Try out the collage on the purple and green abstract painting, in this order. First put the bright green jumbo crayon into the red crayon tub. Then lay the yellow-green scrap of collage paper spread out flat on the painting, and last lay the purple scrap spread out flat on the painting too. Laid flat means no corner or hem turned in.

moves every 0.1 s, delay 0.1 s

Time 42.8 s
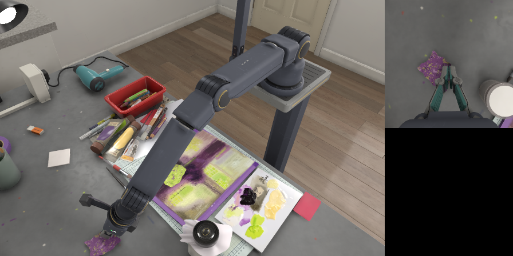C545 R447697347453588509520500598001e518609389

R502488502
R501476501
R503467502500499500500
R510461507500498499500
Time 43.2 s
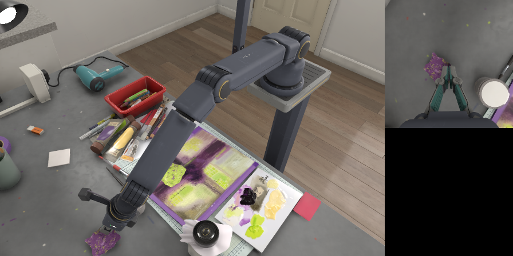C545 R448687348453588509520500598001e518598390

R519461513500497499500
R530473520500496499500e517445507
R539487526500495498500e522451505
R543497529500495498500
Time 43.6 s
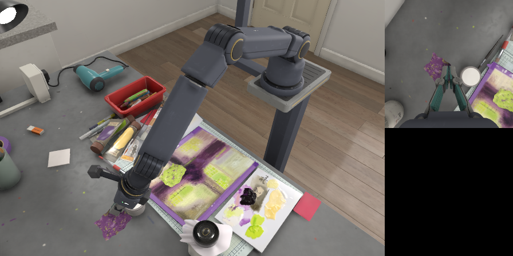C545 R458676355454589506514501599001e522580392

R544502529501495498500
R544503529501495498500
R543503529500496498500
R543504529500496497500
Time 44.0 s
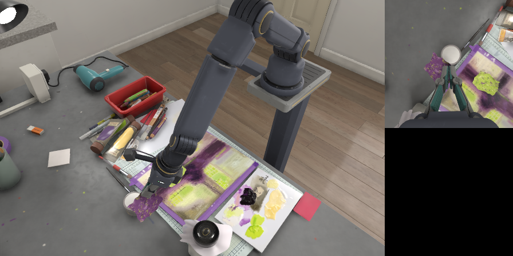C545 R477676368456590503507501600001e534564392

R544505528501495497500
R544509528501495498500
R542514528501496498500
R535520524501497499500e551532465
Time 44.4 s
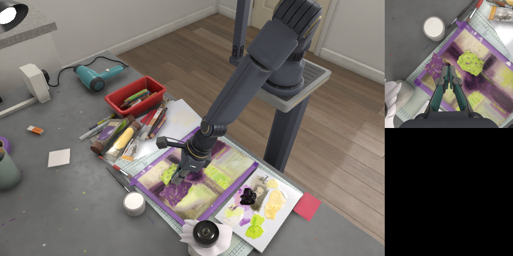C545 R497679380459591499499500600001e553561384

R527526518500498500500e538539470
R518527513e525539477
R512524508e515533484
R507517505e509523490
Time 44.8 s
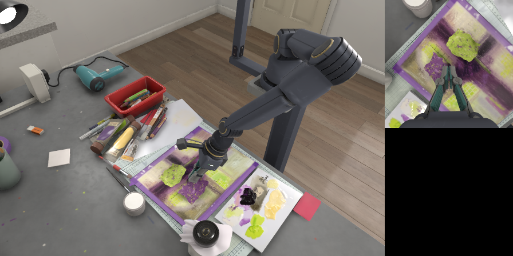C545 R507690387459591498497500600001e571576371

R504511503
R502508501
R501506500
hold
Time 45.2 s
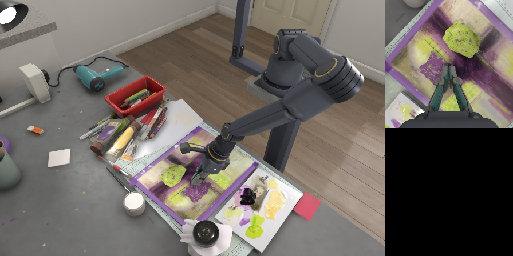C545 R509694388459591499497500600001e574584368

R500502500
hold
hold
R500500500
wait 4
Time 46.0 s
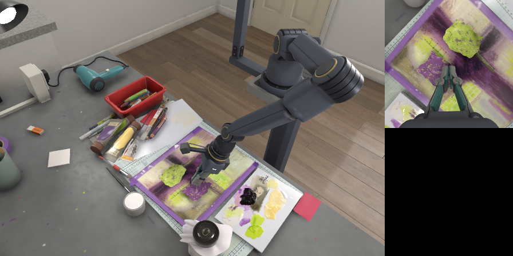C545 R509694388459591499497500600001e574585368

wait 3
R500501500500500500525
R500502500
R500502500500500501500
hold
R500502500500499501500
hold
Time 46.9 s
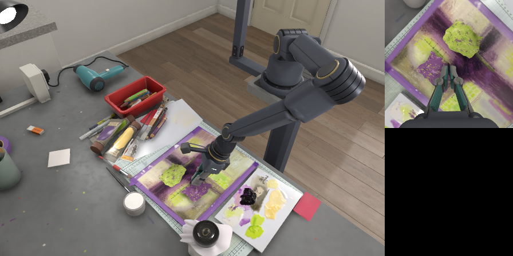C545 R509694388458591498497500600007e575585367

R501503500500500501500
hold
hold
R501502500500500500497
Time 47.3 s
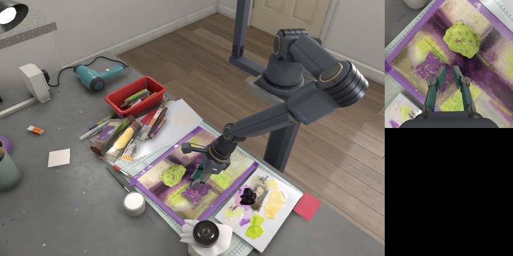C545 R509695388457590498497500600024e577587367

hold
R501502500500500500496
R501502500500500500509
hold
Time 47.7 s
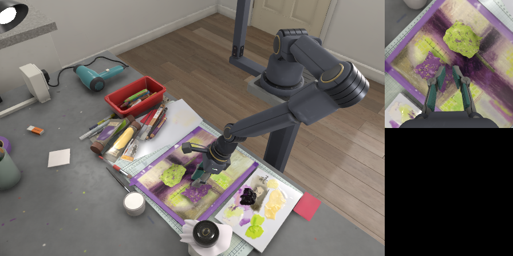C545 R509695389456590498497501600023e577587367

hold
hold
hold
hold
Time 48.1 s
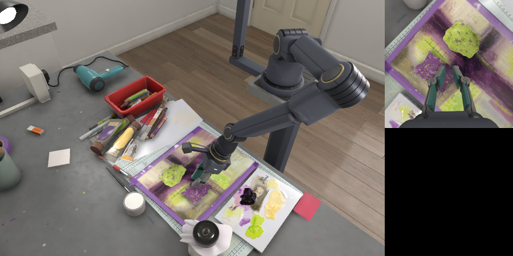C545 R509695389456590498497501600024e578587367

R500495499501500499540
R500487499501500499540
R500478500500500500537
R500470501500499500500
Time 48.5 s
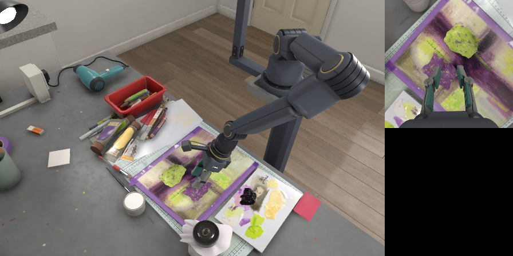C545 R509689388457590499497500600045e577580369

R500463500500497499500
R500459500500495498500
R500458500500494498500
R500461500501494498500
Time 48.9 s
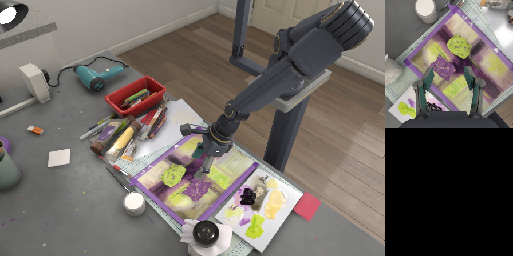C545 R510674388459591496491500600067e574563378

R500468500501495498500
R500474500500496499500
R500481500500497499500
R499487500500498499500
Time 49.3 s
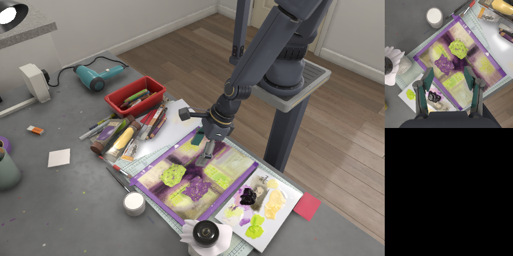C545 R510659389461592494484500599067e563540404

R499493499500499500500
hold
hold
hold
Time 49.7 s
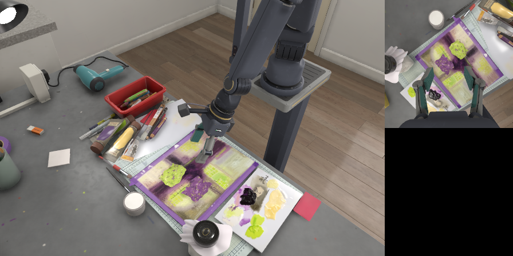C545 R510658388461592493483500599067e561539408

R500500500
hold
hold
hold
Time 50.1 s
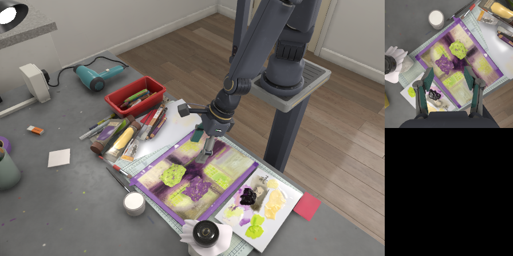C545 R510658388461592493483500599067e561539408

hold
hold
hold
hold
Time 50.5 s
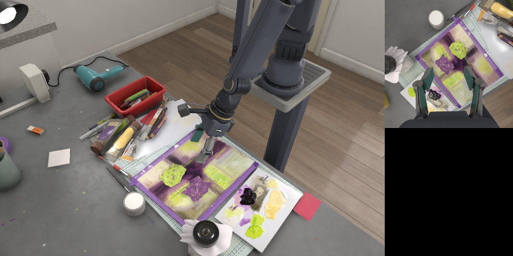C545 R510658388461592493483500599067e561539408

done
